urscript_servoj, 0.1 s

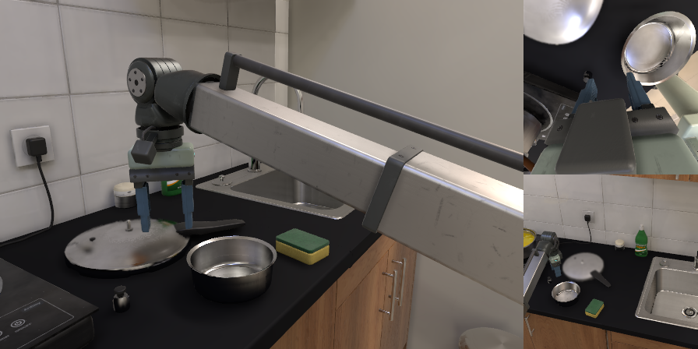R joints -46 106 192 239 0 -106 46, 676 637 131, 0 0 -100, 0 -100 0, 56. Camera 71 587 366, 95 -16 -26, -17 -98 -1
servoj([-0.7949, 1.8525, 0.192, 0.239, -0.0038, -1.8541, 0.7948])
rq_move(103)

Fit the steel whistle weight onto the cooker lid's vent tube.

servoj([-0.8500, 1.8292, 0.198, 0.244, 0.0000, -1.8292, 0.8499])
